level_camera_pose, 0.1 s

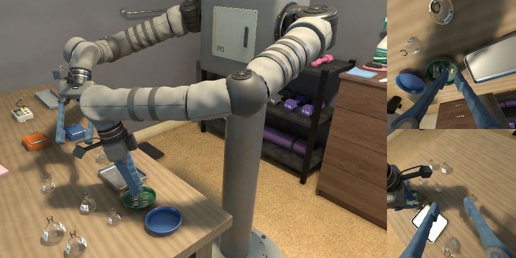R -329 406 738, -1 80 -60, -100 1 3, 62. L -156 514 669, 26 97 3, -13 0 99, 16. Camera 550, 0 45 89, 100 0 0
R418602435499580440400501503062 L461629417526597503487500599016

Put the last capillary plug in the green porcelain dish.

L461628417526597504487500599016
